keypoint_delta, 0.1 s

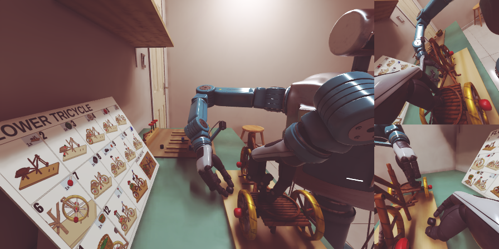R 108 296 428, 62 69 -37, -51 0 -86, 17, tips 16 24 125, 15 69 125, 6 43 74. L 161 230 310, -1 100 1, 49 1 -87, 0, tips 15 -39 124, 16 -55 125, 6 -44 74. Base. Camera 1121, 0 25 97, 100 1 0

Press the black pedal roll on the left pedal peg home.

R500501499503500504498500496t499500500i499502500m500500500 L498517499505499493501499501t501501500i498490502m500500499 B500500500
